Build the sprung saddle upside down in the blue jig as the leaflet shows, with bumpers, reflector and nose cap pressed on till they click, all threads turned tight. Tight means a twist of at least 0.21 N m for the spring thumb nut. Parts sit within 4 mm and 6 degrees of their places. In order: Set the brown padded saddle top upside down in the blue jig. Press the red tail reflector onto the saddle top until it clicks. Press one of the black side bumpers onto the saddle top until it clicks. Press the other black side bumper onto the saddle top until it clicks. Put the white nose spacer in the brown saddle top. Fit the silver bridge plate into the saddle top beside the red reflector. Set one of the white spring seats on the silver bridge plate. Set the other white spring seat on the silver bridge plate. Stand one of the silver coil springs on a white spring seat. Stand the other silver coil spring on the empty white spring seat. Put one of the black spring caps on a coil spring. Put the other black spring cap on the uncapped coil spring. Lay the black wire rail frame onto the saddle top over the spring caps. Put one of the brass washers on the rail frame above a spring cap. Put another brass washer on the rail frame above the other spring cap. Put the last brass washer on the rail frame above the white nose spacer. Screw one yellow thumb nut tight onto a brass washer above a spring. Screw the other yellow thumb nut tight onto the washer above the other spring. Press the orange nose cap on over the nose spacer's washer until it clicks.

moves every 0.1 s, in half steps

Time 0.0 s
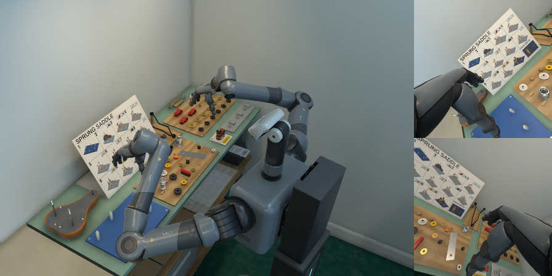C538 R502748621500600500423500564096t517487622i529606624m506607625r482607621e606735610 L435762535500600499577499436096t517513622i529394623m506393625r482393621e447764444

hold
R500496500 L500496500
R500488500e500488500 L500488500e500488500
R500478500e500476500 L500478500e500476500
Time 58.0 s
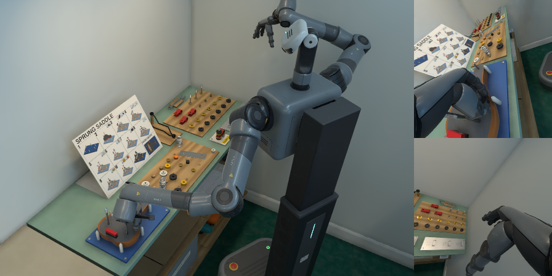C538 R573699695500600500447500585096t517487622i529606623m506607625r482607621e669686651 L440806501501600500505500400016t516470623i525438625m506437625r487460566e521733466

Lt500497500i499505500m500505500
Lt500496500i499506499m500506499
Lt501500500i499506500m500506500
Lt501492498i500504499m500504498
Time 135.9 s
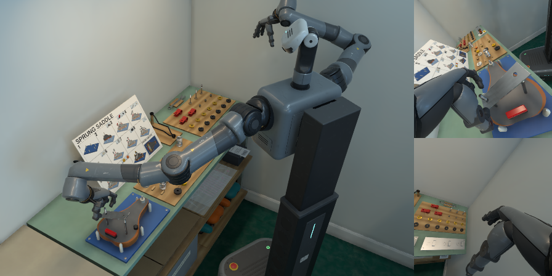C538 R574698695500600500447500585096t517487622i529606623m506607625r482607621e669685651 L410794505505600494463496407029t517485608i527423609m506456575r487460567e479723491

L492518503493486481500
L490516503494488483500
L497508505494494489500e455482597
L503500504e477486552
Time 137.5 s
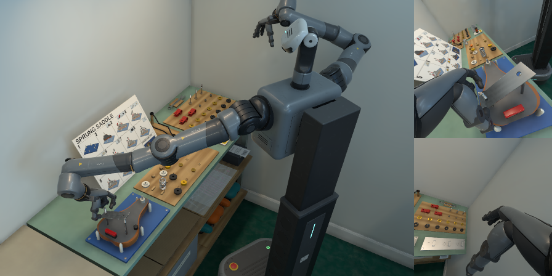C538 R573698695500600500447500585096t517487622i529606623m506607625r482607621e669685651 L409796506515597480458489410029t517485608i527423609m506456575r487460567e469721512

L500500502492510499500
L500500500498504500500
L500500498505498503500
L499500496509492507500
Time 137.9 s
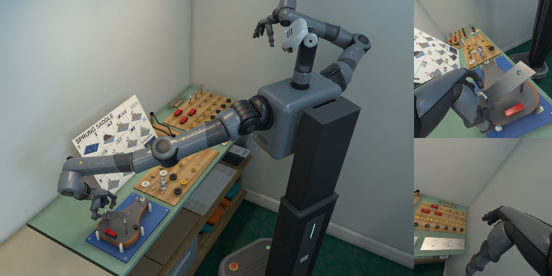C538 R573698695500600500447500585096t517487622i529606623m506607625r482607621e669685651 L409797506514597480456488411029t517485608i527423609m506456575r487460567e470722511

L499500496513490508500
L501502496516488510500
L500504498516486512500
L499506496516486512500
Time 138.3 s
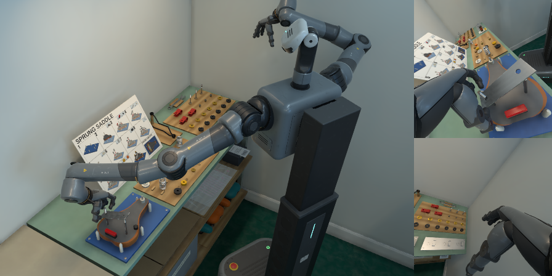C538 R573698695500600500447500585096t517487622i529606623m506607625r482607621e669685651 L409797506508599491466495406029t517485608i527423609m506456575r487460567e476725499

L497506496516488512500
L499506496511490509500
L500504498507494505500
hold
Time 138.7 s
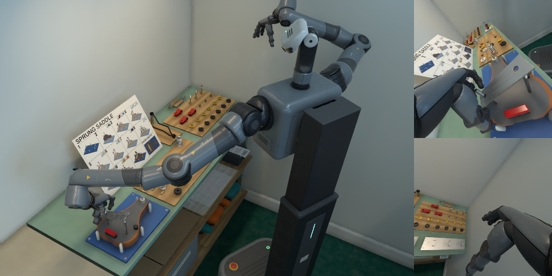C538 R573698695500600500447500585096t517487622i529606623m506607625r482607621e669685651 L408798505502600499472500404029t517485608i527423609m506456575r487460567e480726493

L500500500
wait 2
L500502500
L500506502
L500510502
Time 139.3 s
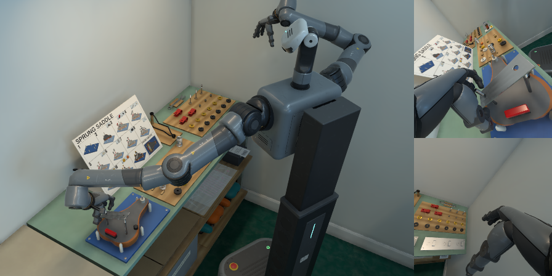C538 R573698695500600500447500585096t517487622i529606623m506607625r482607621e669685651 L408799506502600499472500404029t517485608i527423609m506456575r487460567e480727494

L500510502
hold
hold
Lt500497500i500503500
Lt500495500i500505500
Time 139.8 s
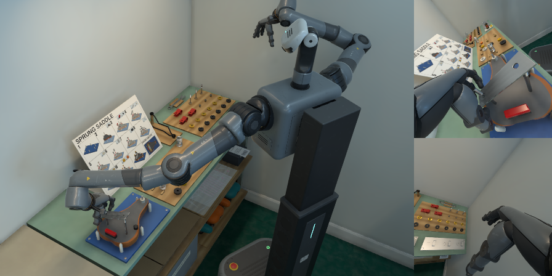C538 R573698695500600500447500585096t517487622i529606623m506607625r482607621e669685651 L408800506502600499472500404028t517484608i527423609m506456575r487460567e479727494

hold
Lt500496500i500505500
Li500505500
Lt500502500i500505500
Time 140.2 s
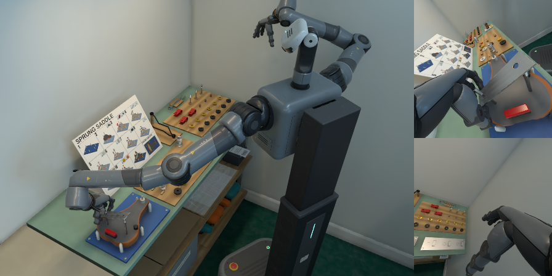C538 R573698695500600500447500585096t517487622i529606623m506607625r482607621e669685651 L408800506502600499472500404021t517480608i526429609m506456575r487460567e479727494

Lt500501499i500501499
Lt501496498i500504498m500500498r500500498
Lt501491498i500506497m500500497r500500497
Lt501491498i500508497
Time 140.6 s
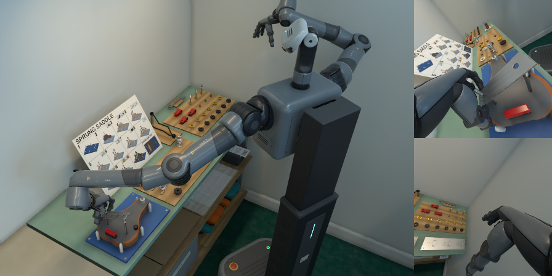C538 R573698695500600500447500585096t517487622i529606623m506607625r482607621e669685651 L408800506502600499472500404020t518480607i526430608m506456573r487460565e479727494

Lt500491498i499509497m500500497r500500497
Lm500500497r500500497
Lt501491498i499509497m500500497
Lm500500497r500500497
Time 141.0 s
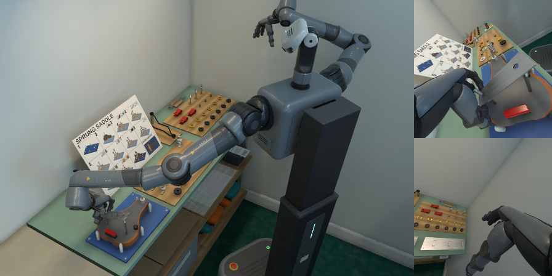C538 R573698695500600500447500585096t517487622i529606623m506607625r482607621e669685651 L408800506502600499472500404019t517478607i526430609m506456569r487460562e479727494

Lm500500497r500500497
hold
L500498500500502502500m500500497r500499497
L500496500501502504500
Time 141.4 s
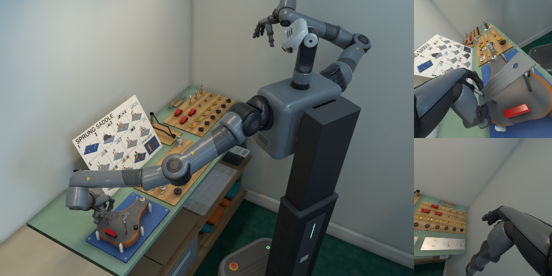C538 R573698695500600500447500585096t517487622i529606623m506607625r482607621e669685651 L408800506501600499471500404018t517478608i526430609m506456566r487459558e480727494

L502494500503502504500
L502494500503502504500m500499498r500499499
L500494500503502504500
L500492500503504504500
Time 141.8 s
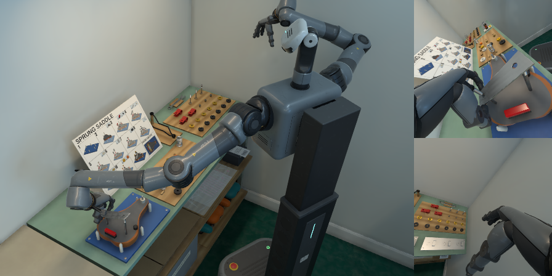C538 R573698695500600500447500585096t517487622i529606623m506607625r482607621e669685651 L408799506499600501470501405019t517478608i526430609m506455563r487458557e481727492

L500492500503504504500
L500494500503502504500
hold
L500496500
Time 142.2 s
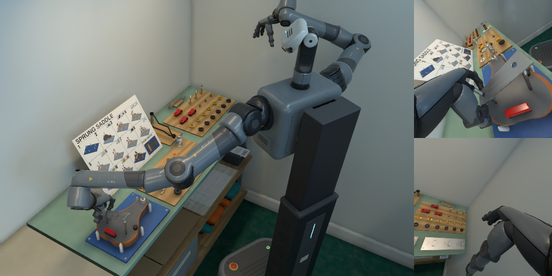C538 R573698695500600500447500585096t517487622i529606623m506607625r482607621e669685651 L408799506496600502468501405019t517478608i526430609m506455563r487458557e482727491

L500496500
hold
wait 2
L500496500496500503500
L500496500492498503500
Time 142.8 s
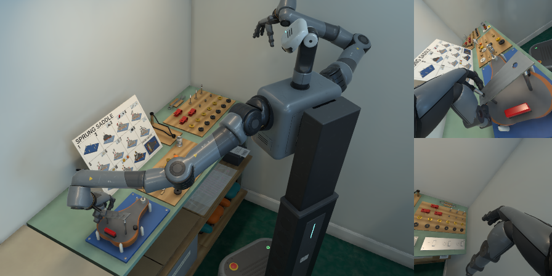C538 R573698695500600500447500585096t517487622i529606623m506607625r482607621e669685651 L408799506496600501468500405019t517478608i526430609m506455563r487458557e483727490

L500496498492496503500
L500496500492496503500
L500498500491496505500
L500498500491494505500
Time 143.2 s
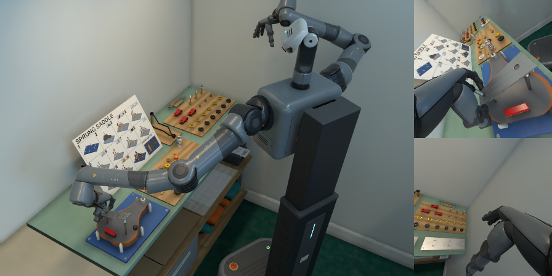C538 R573698695500600500447500585096t517487622i529606623m506607625r482607621e669685651 L408798506493600494471493405019t517478608i526430609m506455563r487458557e486727486

L500496500490494503500
L502498500490496503500
L500500500492496503500
L500500500494498503500
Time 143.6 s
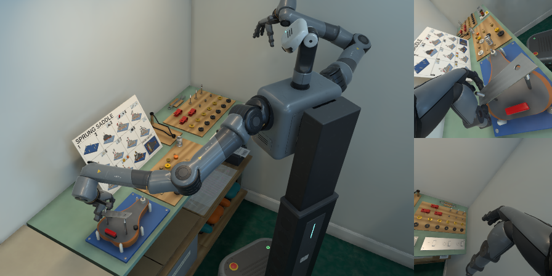C538 R573698695500600500447500585096t517487622i529606623m506607625r482607621e669685651 L408798505490599487475485404019t516478607i526430609m506455563r487458557e488727483

hold
L502500500498498500500
hold
hold
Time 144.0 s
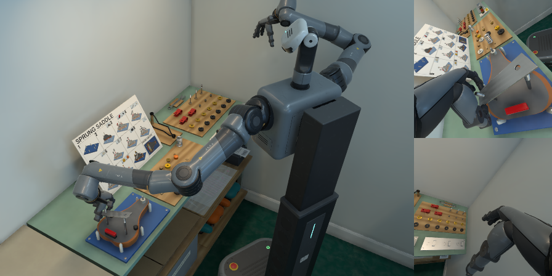C538 R573698695500600500447500585096t517487622i529606623m506607625r482607621e669685651 L408798505490598485476483404019t516478607i526430609m506455563r487458557e488726482

hold
L500496500502502498500
L500494500504502497500
L500494500506502497500
L500492500507502495500
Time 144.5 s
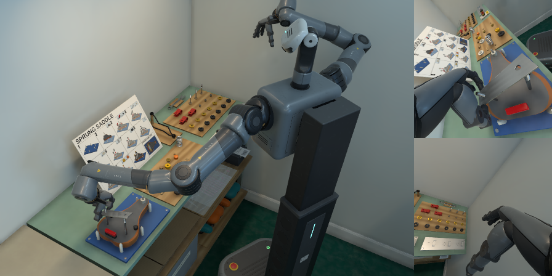C538 R573698695500600500447500585096t517487622i529606623m506607625r482607621e669685651 L408797506491599488475486404019t517478607i526430609m506455563r487458557e487726483

L500490500507502495500
L500490500507502495500
L500490500507504493500
L500488500507504493500
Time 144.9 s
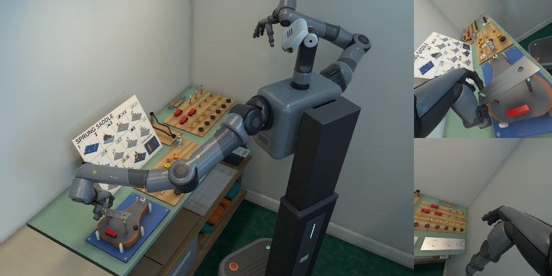C538 R573698695500600500447500585096t517487622i529606623m506607625r482607621e669685651 L408795506495600494472493404019t517478607i526430609m506455563r487458557e485726486

L502490500507502493500t502492498i499511495r500499500
L502492500505502493500
L500492500505502495500
L500492498505502495500
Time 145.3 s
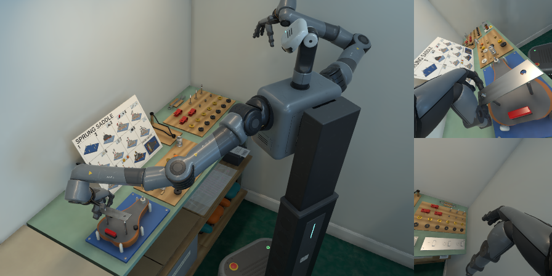C538 R573698695500600500447500585096t517487622i529606623m506607625r482607621e669685651 L408794506500600499471499404019t517478608i526430609m506455563r486457557e482725489

L500492500503502495500
L500494500504502497500
hold
hold
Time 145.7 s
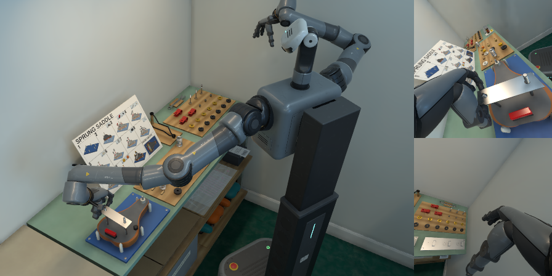C538 R573698695500600500447500585096t517487622i529606623m506607625r482607621e669685651 L408793506502600501469502405019t517478608i526430608m506455563r486457557e481725491

hold
hold
L500498500500500498500
hold
hold
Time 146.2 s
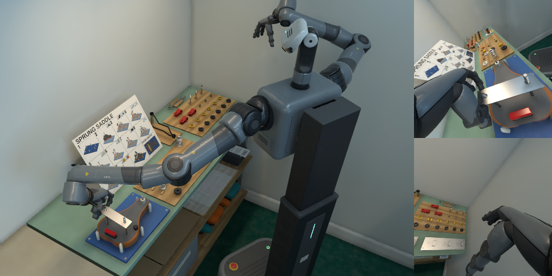C538 R573698695500600500447500585096t517487622i529606623m506607625r482607621e669685651 L408793506503600501469502405019t517478608i526430608m506455563r486457557e480725492

hold
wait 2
L500504500500500502500
L502510500
L502514500500500502500
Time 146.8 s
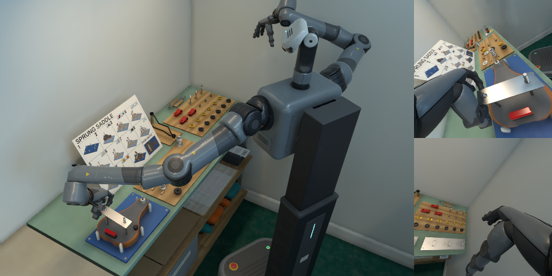C538 R574698695500600500447500585096t517487622i529606623m506607625r482607621e669685651 L408793506502600501469502405019t517478608i526431608m506455563r486457557e480725491

L500520500502502502500
L500520500t501492498i499507498
L500514500500500502500t501494499i500503501
L502512500500500502500t500495499i500503501
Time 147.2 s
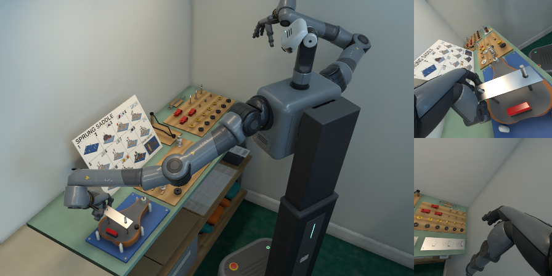C538 R573698695500600500447500585096t517487622i529606623m506607625r482607621e669685651 L408797506500600503469503405005t518469606i525441605m506455563r486457557e480726493

L502510500t500496499i500504500
L502508500500500502500t500496499i500505499
L500506498t500495499i499505499
Lt500495499i499505499
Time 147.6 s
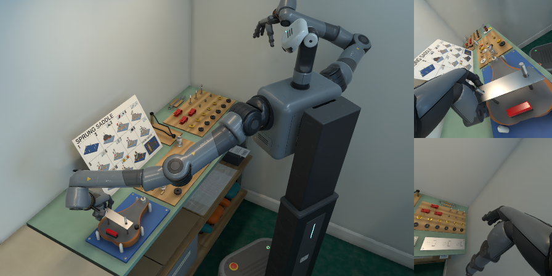C538 R574698695500600500447500585096t517487622i529606623m506607625r482607621e669685651 L408799506499600503469502405000t518464605i525445605m506455563r486457557e480727493

L500500500t500495499i500505499
Lt500496500i499505500
Lt500496500
Li499504499
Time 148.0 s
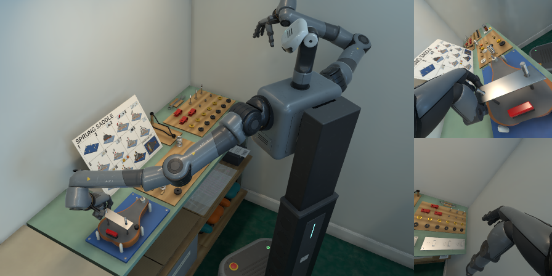C538 R574698695500600500447500585096t517487622i529606623m506607625r482607621e669685651 L408799506499600503469502405000t518461605i524449606m506455563r486457557e480727493

Lt500498499i500502499m500501502r500500501
Lt500504501i501495501m500501505r500501505
Lt500509502i501489502m500501510r500502507
Lt500510503i501488503m500499508r500501506
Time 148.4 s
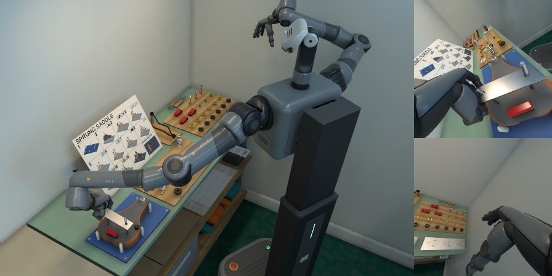C538 R573698695500600500447500585096t517487622i529606623m506607625r482607621e669685651 L408799506499600503469502405000t518463606i525445607m506456568r487458561e480727493

Lm500500506r500501505
Lr500501504
Li500499500m500501502
hold
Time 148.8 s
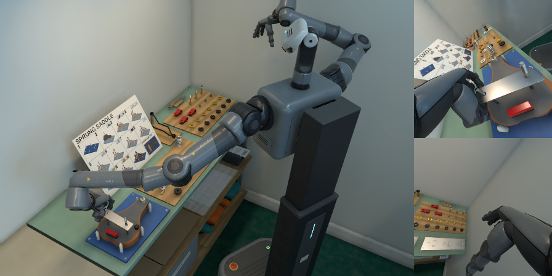C538 R573698695500600500447500585096t517487622i529606623m506607625r482607621e669685651 L408799506499600503469502405008t518471608i525436609m506456574r487460566e480727493

L500502500
L500508500500500502500
L500512500
L500512500502500502500t500500499
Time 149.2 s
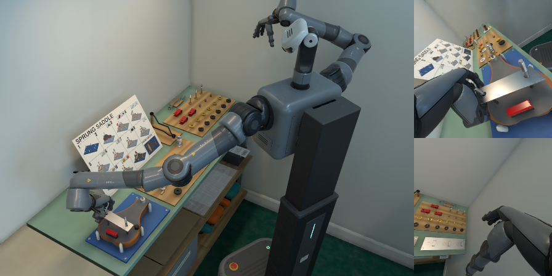C538 R573698695500600500447500585096t517487622i529606623m506607625r482607621e669685651 L408800506498600503469502405008t517471608i525436609m506457575r487460567e480728494

L500512500503500504500
L500512500
L500512500500500502500
L500510502500500502500
